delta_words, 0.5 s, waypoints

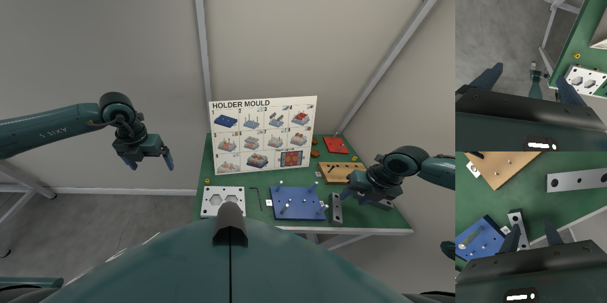R 428 494 229, 0 100 0, 94 0 -35, 47. L -243 395 295, 0 100 0, 100 0 -1, 110. Base. Camera 556, 0 74 67, 100 0 0

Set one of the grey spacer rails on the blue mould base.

R left 41 down 28 near 14 tipnear 1 cw 3 L right 0 B500500500
